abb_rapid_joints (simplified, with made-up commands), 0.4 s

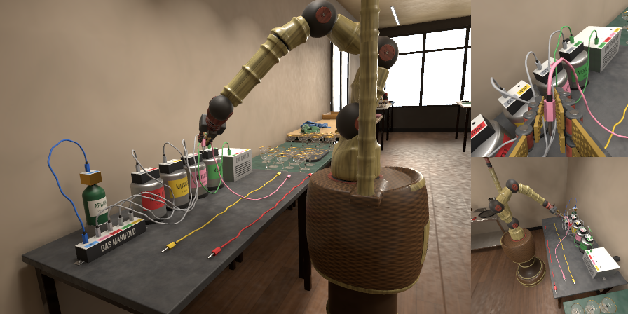R joints -31 -19 66 86 -81 56 -41, 609 84 1079, 69 -54 -49, -69 -69 -21, 16. Torso joints 209. Base. Camera -141 1105 1265, 50 -84 -21, -87 -50 -6
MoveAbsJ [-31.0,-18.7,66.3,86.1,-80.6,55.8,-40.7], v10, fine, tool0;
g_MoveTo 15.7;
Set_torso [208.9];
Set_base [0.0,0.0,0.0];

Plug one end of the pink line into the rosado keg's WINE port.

MoveAbsJ [-17.2,-20.5,72.9,84.0,-110.4,51.9,-34.3], v400, fine, tool0;
g_MoveTo 0.0;
